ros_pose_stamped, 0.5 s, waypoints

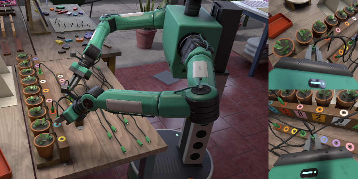R 636 122 68, 49 50 -71, 71 -70 0, 13. L 639 428 114, 66 -30 -69, -41 -91 0, 12. Camera 465 1272 803, -11 -84 -54, -99 8 8
right_pose: {position: {x: 0.6364, y: 0.1225, z: 0.0679}, orientation: {x: -0.853, y: -0.357, z: -0.352, w: 0.147}}
right_gripper: {position: 0.0126}
left_pose: {position: {x: 0.6389, y: 0.4282, z: 0.1142}, orientation: {x: 0.898, y: -0.196, z: 0.385, w: 0.081}}
left_gripper: {position: 0.0123}

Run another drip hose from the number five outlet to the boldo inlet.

right_pose: {position: {x: 0.6410, y: 0.1313, z: 0.0547}, orientation: {x: -0.853, y: -0.358, z: -0.350, w: 0.145}}
right_gripper: {position: 0.0000}
left_pose: {position: {x: 0.6448, y: 0.4240, z: 0.0916}, orientation: {x: 0.900, y: -0.196, z: 0.381, w: 0.079}}
left_gripper: {position: 0.0001}
